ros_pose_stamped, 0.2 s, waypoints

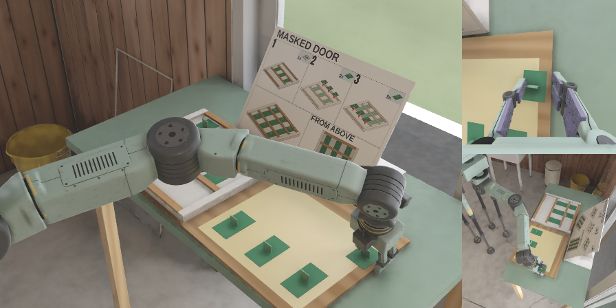R 907 -231 32, 30 26 -92, 23 -95 -20, 47. Camera 274 -821 854, 39 72 -58, 88 -48 -1
pose: {position: {x: 0.9074, y: -0.2312, z: 0.0323}, orientation: {x: -0.974, y: -0.097, z: -0.165, w: 0.117}}
gripper: {position: 0.0473}

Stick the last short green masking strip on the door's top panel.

pose: {position: {x: 0.9031, y: -0.2024, z: 0.0343}, orientation: {x: -0.974, y: -0.094, z: -0.161, w: 0.128}}
gripper: {position: 0.0375}
